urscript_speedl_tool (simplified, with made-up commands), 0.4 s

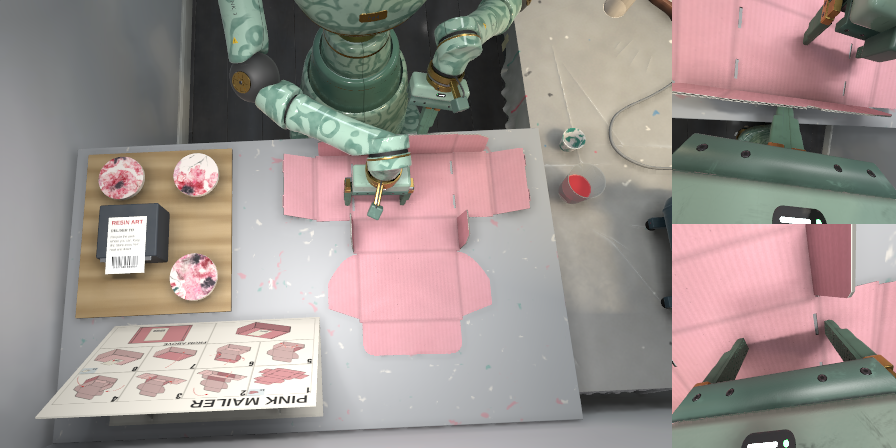R 72 1067 333, -5 99 -10, -100 -5 -2, 107. L 171 1015 471, -19 89 -41, -98 -18 7, 0. Base. Camera 1086, -1 97 25, 100 1 0

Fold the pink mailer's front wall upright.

right: speedl(in_tool([0.000, 0.000, 0.000, 0.00, 0.00, 0.00]), a=5)
right: rq_move(5)
left: speedl(in_tool([0.075, -0.026, 0.067, -0.14, 0.00, 0.00]), a=5)
left: rq_move(254)
set_base([0.000, 0.000, 0.000])
